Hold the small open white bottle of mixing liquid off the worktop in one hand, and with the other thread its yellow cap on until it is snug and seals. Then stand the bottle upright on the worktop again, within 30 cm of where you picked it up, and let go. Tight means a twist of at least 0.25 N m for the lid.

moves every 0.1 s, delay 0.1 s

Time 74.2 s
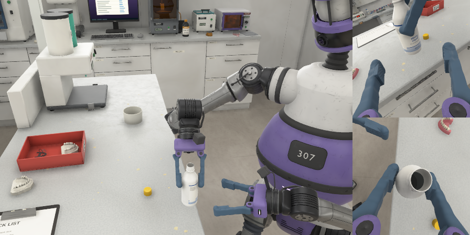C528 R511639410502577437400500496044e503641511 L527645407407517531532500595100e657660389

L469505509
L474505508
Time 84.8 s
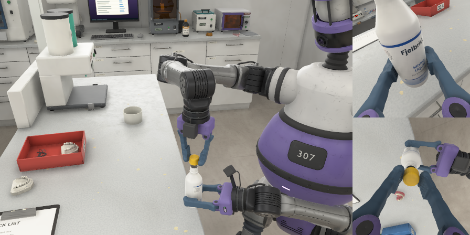C528 R512618411501600500590500457026e496579488 L508649412407517531532500595040e638656396

R500506500
hold
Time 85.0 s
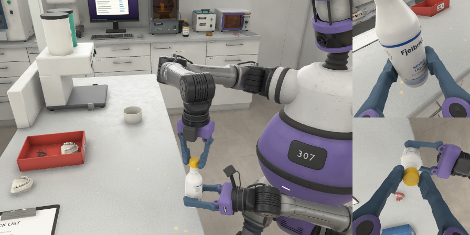C528 R512620411500600500590500457026e496580488 L508649412407517531532500595040e638656396

hold
hold
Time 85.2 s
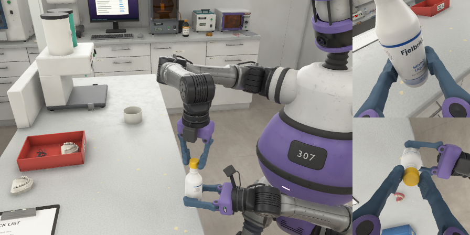C528 R512620411500600500590500456026e496580488 L508649412407517531532500595040e638656396

R500501500
R500502501
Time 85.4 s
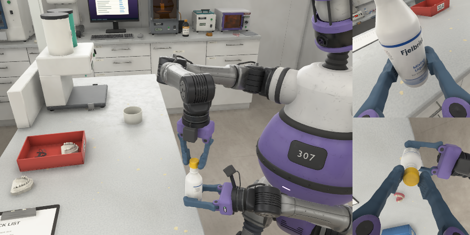C528 R512620411500600500590500456026e496580488 L508649412407517531532500595040e638656396

R500504501
R500505500
